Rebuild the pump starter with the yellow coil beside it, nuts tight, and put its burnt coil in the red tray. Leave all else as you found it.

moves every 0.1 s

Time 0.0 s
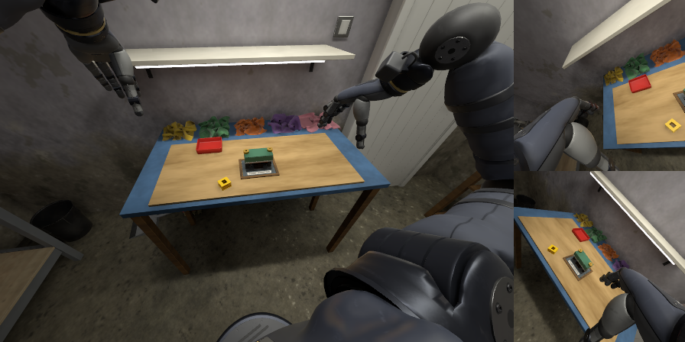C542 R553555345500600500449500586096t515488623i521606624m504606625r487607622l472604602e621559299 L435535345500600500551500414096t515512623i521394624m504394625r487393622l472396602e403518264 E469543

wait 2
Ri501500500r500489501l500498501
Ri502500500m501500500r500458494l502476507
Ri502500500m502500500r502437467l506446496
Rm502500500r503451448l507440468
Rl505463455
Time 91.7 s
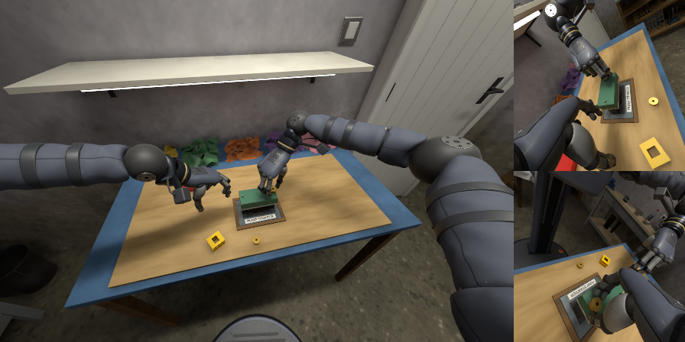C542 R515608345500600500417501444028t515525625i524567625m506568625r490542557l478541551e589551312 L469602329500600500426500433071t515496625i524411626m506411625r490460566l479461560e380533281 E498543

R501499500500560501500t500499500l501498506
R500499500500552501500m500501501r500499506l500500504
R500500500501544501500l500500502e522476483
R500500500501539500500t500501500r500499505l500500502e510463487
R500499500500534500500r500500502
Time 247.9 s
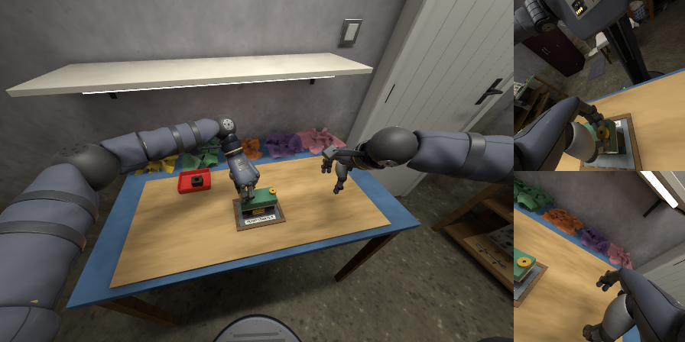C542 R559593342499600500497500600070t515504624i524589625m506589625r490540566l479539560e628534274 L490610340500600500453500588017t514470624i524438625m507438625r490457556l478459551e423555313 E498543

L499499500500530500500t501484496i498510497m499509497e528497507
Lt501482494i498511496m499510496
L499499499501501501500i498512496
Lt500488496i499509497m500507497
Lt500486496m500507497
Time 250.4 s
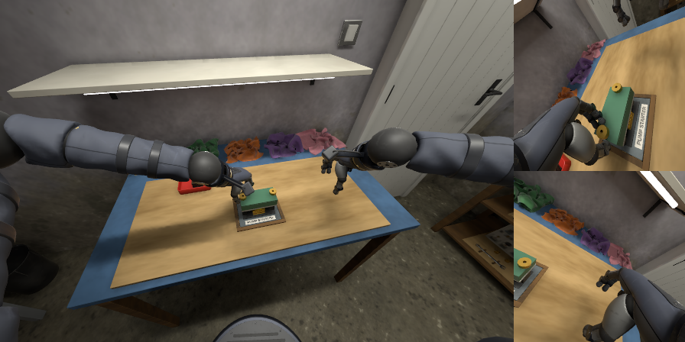C542 R559594342499600500497499600070t515504624i524589625m506589625r490540566l479539560e628534274 L489610340500600500447499415029t515476624i524432625m506431625r490460566l479461559e405531302 E498543

L501500500500447500500
L501500500500441500500e549501521
L501500500500440501500
L500500500500440501500e552507516
L500500499500439501500
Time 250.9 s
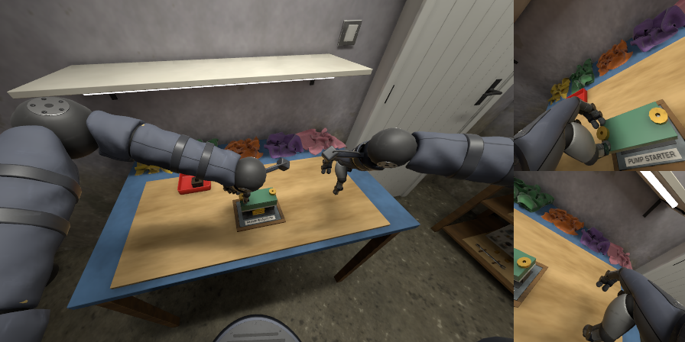C542 R559594342499600501497499600070t515504624i524589625m506589625r490540566l479539560e628534274 L489610340501600500544500410029t515476624i524432625m506431625r490460566l479461559e428533312 E498543

L500500499499450501500
L500501498499474500500
L500500499
hold
hold
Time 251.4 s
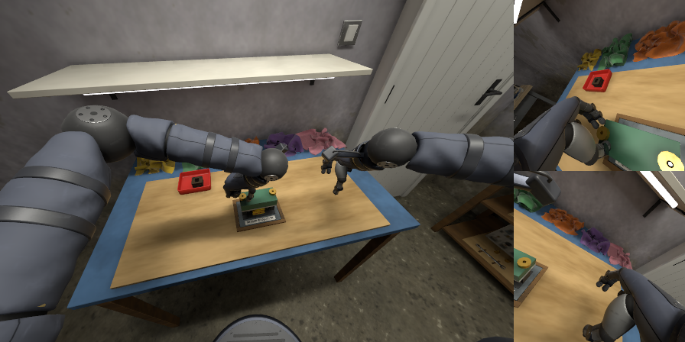C542 R559594342499600501497499600070t515504624i524589625m506589625r490540566l479539560e628534274 L489610340500600500586500448029t515476624i524432625m506431625r490460566l479461559e437537314 E498543

L500500500t500496500i500505500m500505500
hold
L500500500500501500500t500496500i500505500m500505500
Lt500496500i500505500m500505500
L499500500500501500500t500501500i500503500m500505500
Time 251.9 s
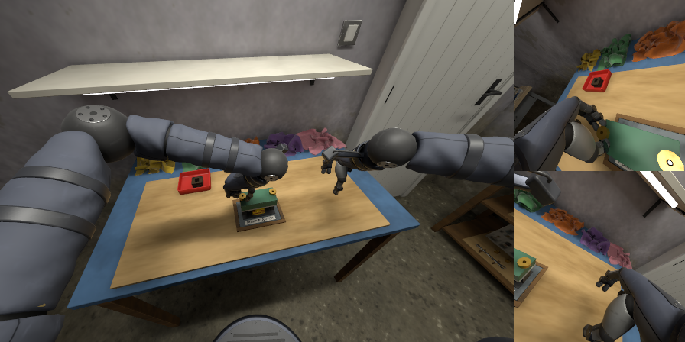C542 R559594342499600501497499600070t515504624i524589625m506589625r490540566l479539560e628534274 L489610340500600500585500447020t515472624i524437626m506437625r490460566l479461559e436537314 E498543

L500500500500505500500t500496499i499503499m500501499e499496499
L500500500500523500500t501487497i499506498m500504498r500499498l500500498e488490496
L500500500500543500500t501484495m500505497r500500497
L499500500500554500500t501486496i499506498r500500497l501500497e460488489
L499500500500558500500t501485496i499508497m500507497r500500497
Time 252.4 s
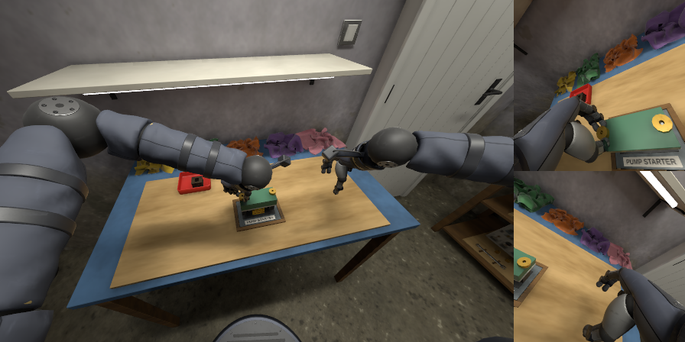C542 R559594342499600501497499600070t515504624i524589625m506589625r490540566l479539560e628534274 L489610340500600500545500411017t515470624i524438625m506438625r490460563l479461557e426532311 E498543

L500500500500559500500i498509497r500500497l501499498e449495482
L500500500500558500500t501482495i498510497m500508497r500500497l500499498
L500500499500554499500t501480494i498511497m500509497r500500497l500500498e458499480
L500500499499551499500t501479493m500510496l500500498
L500500500499544500500t501480493i498512496r500499497l500499498e486486487
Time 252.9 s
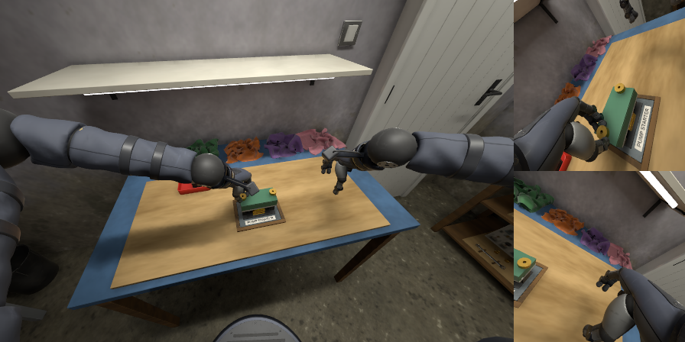C542 R559594342499600501497499600070t515504624i524589625m506589625r490540566l479539560e628534274 L490611340499600500446499416017t515469624i524437626m506438625r490460559l479460553e404531301 E498543

L500500500500534499500l500499498
L500500500500527499500e500490496
L500500500500525499500r499499499l500499499e497502499
L500500500500525500500t502487496i498509497m500508497e489525502
L500500500500528500500r500499499e483548503
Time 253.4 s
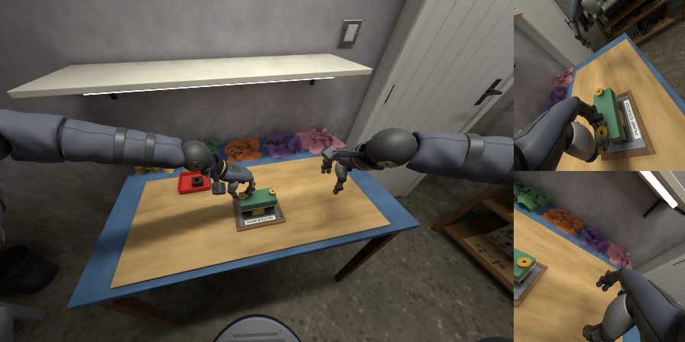C542 R559594342499600501497499600070t515504624i524589625m506589625r490540566l479539560e628534274 L489611340500600500410500456017t515470624i524438625m506438625r490458556l478458551e401531300 E498543

L500500500500532500500i498508498r500498499e488553504
L499500499500534500500t501485496
L499500499500537500500
L500500499500545500500i499510497
L499500499500552500500i499509497
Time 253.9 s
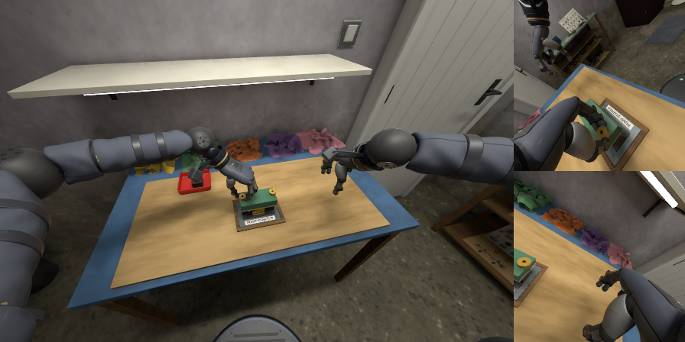C542 R559594342499600501497499600070t515504624i524589625m506589625r490540566l479539560e628534274 L489611340500600500402500522017t515470624i524438626m507438625r490457556l478458551e402552304 E498543

L499500500500557500500e544510522
L499500499501559500500m499507497
L499500499501559500500e552501518
L499500499500552501500
L499500500500530501500t502484495i498509497m500508497
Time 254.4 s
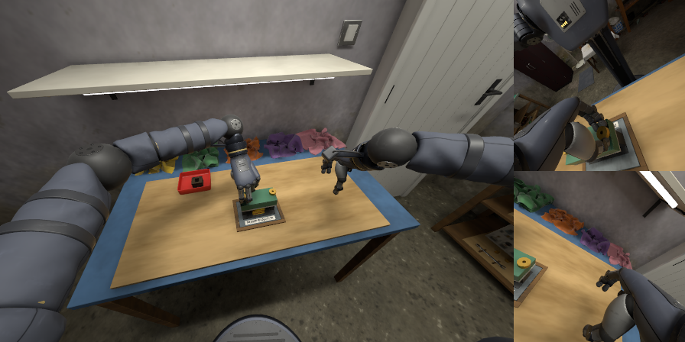C542 R558594342499600501497499600070t515504624i524589625m506589625r490540566l479539560e628534274 L489611340501600500469500595017t515470624i524438626m506438625r490457556l478458551e427555314 E498543

L499500500500510501500t502482494i498510496
Lt501480493i498511496m500509496
hold
Lt501487496i499507498m500506497
Lt501497500i500502500m500502500
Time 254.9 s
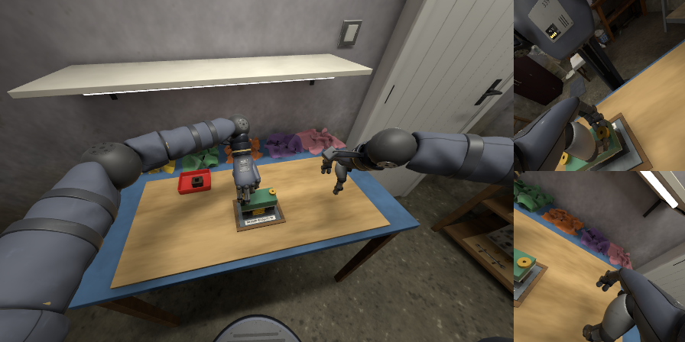C542 R559594342499600500497499600070t515504624i524589625m506589625r490540566l479539560e628534274 L489611340500600500478500598017t515470624i524438625m506438625r490457556l478458551e430555314 E498543

L499500499500493500500t501501500i500499500m500499500
L499500500500476500500t500502500i500498500m500498500e478498495
L499500500500459500500t500503500i499496500m500496500
L499500500501448500500t501503500i500496500m500496500
L499500500501443500500i500497500m500497500e448494480
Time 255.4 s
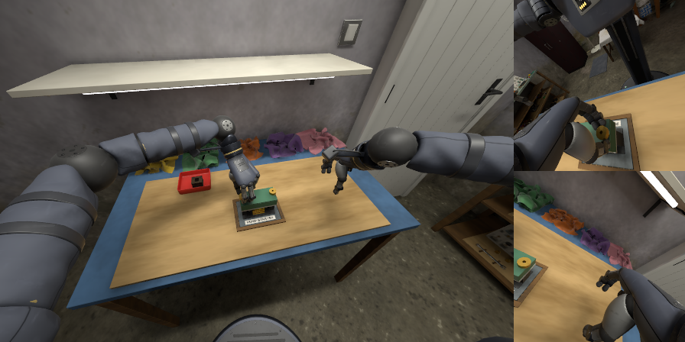C542 R559594342499600500497500600070t515504624i524589625m506589625r490540566l479539560e628534274 L489610340499600500431499573025t515474624i524434626m506434625r490457556l478458551e416555310 E498543

L500499499500442499500t500501500i500497500m500497500r500501502l500500502
L500498499500444499500r500502506l501502505
L501499499500452499500r500502504l501503504e472474482
L501499500501460499500r500503504l500502504
L501499500501464499500m501500500r500502504l500500503e493466491
